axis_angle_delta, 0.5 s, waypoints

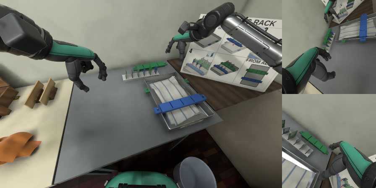R 689 -157 120, 9 4 -99, 91 40 10, 96, tips 15 -12 123, 24 105 124, 7 106 126, -10 40 66, -22 39 59. L 437 160 165, -1 0 -100, -87 50 1, 48, tips 15 -16 124, 24 -78 126, 7 -78 125, -10 -40 66, -21 -39 59. Base. Head 1 32. Camera 216 2 368, 65 2 -76, 2 -100 -1

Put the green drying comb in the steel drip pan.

right position: 5.3 6.2 -3.5; rotation: -0.19 0.61 -0.77 8.5; thumb: 0.0 0.0 0.0; index: 0.0 0.1 -0.1; middle: 0.0 0.0 0.0; ring: 0.0 0.0 0.0; little: 0.0 0.0 0.0
left position: -0.2 7.6 1.2; rotation: -0.04 0.02 -1.00 11.5; gripper: 4.8; thumb: 0.0 0.0 0.0; index: 0.0 0.0 0.0; middle: 0.0 0.0 0.0; ring: 0.0 0.0 0.0; little: 0.0 0.0 0.0
base: 0.0 0.0 0.0
